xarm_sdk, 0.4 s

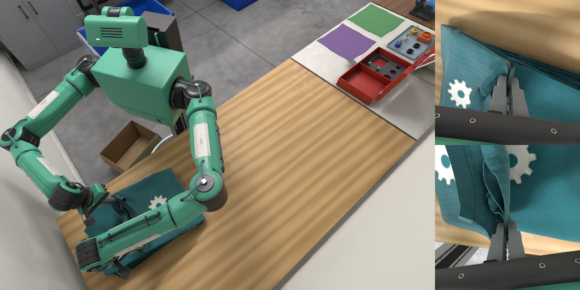R 520 53 956, -32 18 -93, 81 -45 -37, 4. L 630 239 958, -32 18 -93, 81 -46 -37, 5. Base. Camera 647 615 1900, -45 -24 -86, -37 93 -7
right.set_servo_cartesian([520.4, 52.8, 956.3, -158.5, 0.1, 61.2])
right.set_gripper_position(33)
left.set_servo_cartesian([630.0, 238.8, 958.5, -158.2, 0.0, 60.5])
left.set_gripper_position(39)
base.move(0.0, 0.0, 0.0)

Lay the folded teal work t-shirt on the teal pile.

right.set_servo_cartesian([525.5, 51.0, 953.6, -157.6, -0.2, 61.2])
right.set_gripper_position(0)
left.set_servo_cartesian([634.8, 236.1, 955.8, -157.5, 0.2, 60.5])
left.set_gripper_position(0)
base.move(0.0, -0.1, 0.0)
